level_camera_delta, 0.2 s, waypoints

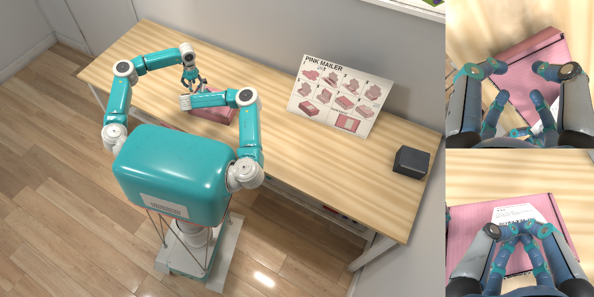R -109 1177 1057, 49 56 67, 38 55 -74, 0, tips 0 -5 122, 7 0 123, 0 6 123, -8 0 123. L -214 1179 1129, -1 100 -1, 10 1 99, 44, tips 0 29 123, 28 0 123, 0 -29 123, -28 0 123. Base. Camera 1322, -4 84 53, 100 5 0

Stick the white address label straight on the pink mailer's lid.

R496520490500500500500t500514491i483500489m501486492r511495494 L543506508501504500500t500500500i500500500m500500500r500500500 B500500500
